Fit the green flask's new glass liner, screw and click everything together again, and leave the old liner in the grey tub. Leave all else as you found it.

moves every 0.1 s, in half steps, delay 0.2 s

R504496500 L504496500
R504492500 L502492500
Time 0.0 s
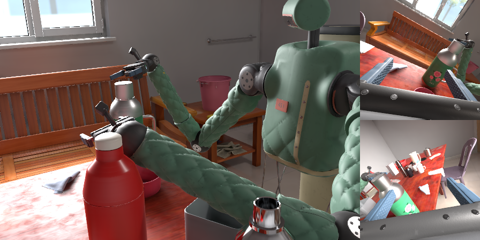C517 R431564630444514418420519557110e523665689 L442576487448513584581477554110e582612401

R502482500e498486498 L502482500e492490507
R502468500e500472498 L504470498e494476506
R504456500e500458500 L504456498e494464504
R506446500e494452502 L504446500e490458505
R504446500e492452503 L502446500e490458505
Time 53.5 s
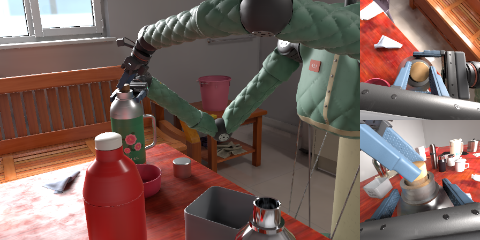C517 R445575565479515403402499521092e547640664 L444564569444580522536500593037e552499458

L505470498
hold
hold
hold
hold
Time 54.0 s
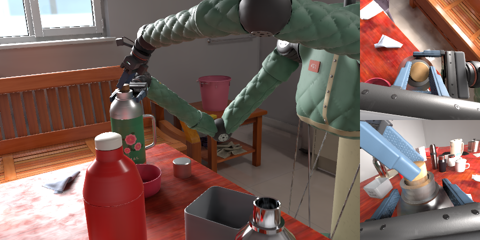C517 R445575565480514403402500520092e547640664 L444563569445581522536499593037e552499458

L505478498
R503516499 L505478498
R503518499 L506480496
L506480496
L506480496
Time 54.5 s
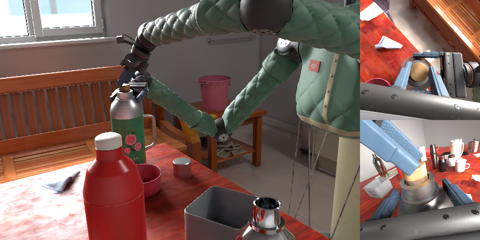C517 R445575565480514403402499520092e548640664 L444561569445580522536500593037e552498458

hold
R502518496 L504502495498500499472
R500518494
hold
hold
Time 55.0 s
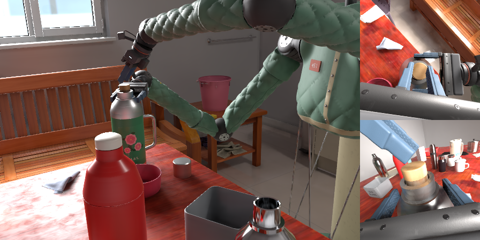C517 R445575566480514403402499521093e548640665 L445558568444580521536500593027e553496458

R503498499500500500500 L503496499
hold
hold
R503500497
hold
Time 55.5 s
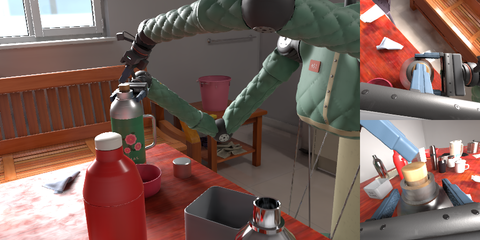C517 R445575566479513403402499521091e548641664 L444559568444580521536500593000e553497458

R503502499 L504498500500500500540
R503506499504500500500 L503498499499498493540
R503512499507500499500 L503498499495496485540
R502516501508498497500 L504498500493496480533
R502520501 L504502500492494473500
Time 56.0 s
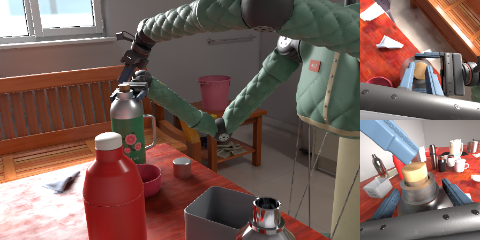C517 R445575566479515403402499521091e548640665 L444558568447582520535500594034e553496458

L504502500489492463500
L504502502487492458500
L504498502486490455500
L506496502486492460500
L508496501490494466500
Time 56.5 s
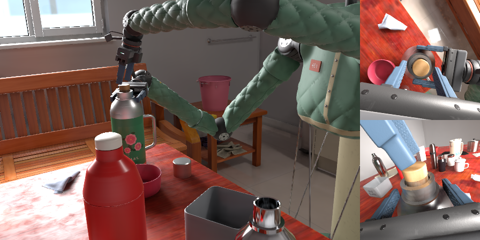C517 R445575566480515403402499521092e548640665 L445559568473596509529499596056e548497470

L507496499493494475500
L505496498494496482500
L504496500496498490500
L503498499498498495500
hold
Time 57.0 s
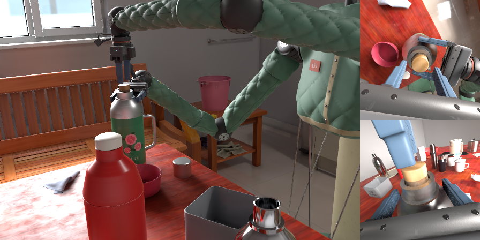C517 R445575566480515403402499520092e548640665 L446559569499600501524500597056e543499485

hold
hold
L503516499
L503534499
L503536499
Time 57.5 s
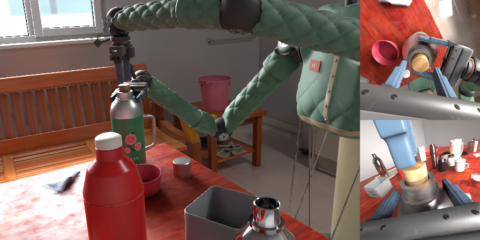C517 R445575566480515403402499520092e548640665 L446559569500600500523500597056e542499486

L501526498499500502500
L503516499
hold
hold
L503496499500500500460
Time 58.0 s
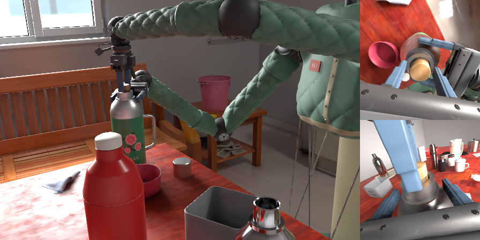C517 R445575566480515403402499520092e548640665 L446567569499600500523500597056e541503486

L503496499500500500460
L503498499500500500460
L503498499500500500460
L503498499500500500490
L503498499500500500490
L503498499500500500490
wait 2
L503492499
L503484499
L503478499
L503472499
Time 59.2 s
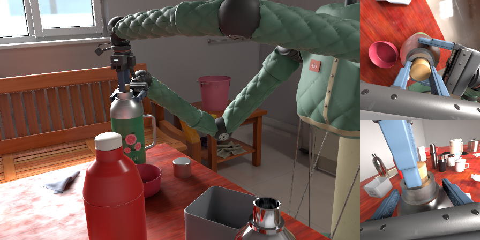C517 R445575566480515403402499520092e548640665 L446567569500600500523500597038e542503485

L503468499
L503464499
L503460499
L504464500
hold
